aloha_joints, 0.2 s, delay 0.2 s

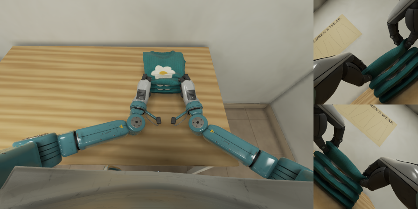R joints 22 24 -58 88 -78 -44 110, 540 -89 882, 81 14 -58, 57 9 82, 4, tips 15 41 124, 21 60 126, 4 60 126. L joints 31 21 -75 86 -69 -61 109, 534 61 884, 82 -7 -57, -57 4 -82, 3, tips 16 -42 123, 20 -61 126, 4 -60 126. Torso joints 362. Base. Camera 118 3 1401, 51 2 -86, 5 -100 0
[0.547, 0.367, -1.300, 1.494, -1.201, -1.071, 1.894, 0.03, 0.016, -0.042, 0.123, 0.020, -0.061, 0.126, 0.004, -0.060, 0.126, 0.383, 0.418, -1.020, 1.533, -1.367, -0.765, 1.926, 0.04, 0.015, 0.041, 0.124, 0.021, 0.060, 0.126, 0.004, 0.060, 0.126, 0.362, 0.000, 0.000, 0.000]

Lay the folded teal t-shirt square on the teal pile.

[0.549, 0.367, -1.298, 1.496, -1.198, -1.069, 1.890, 0.00, 0.016, -0.046, 0.121, 0.021, -0.053, 0.123, 0.005, -0.057, 0.124, 0.387, 0.417, -1.016, 1.536, -1.357, -0.761, 1.916, 0.00, 0.016, 0.047, 0.121, 0.021, 0.052, 0.123, 0.005, 0.055, 0.124, 0.362, 0.000, 0.000, 0.000]
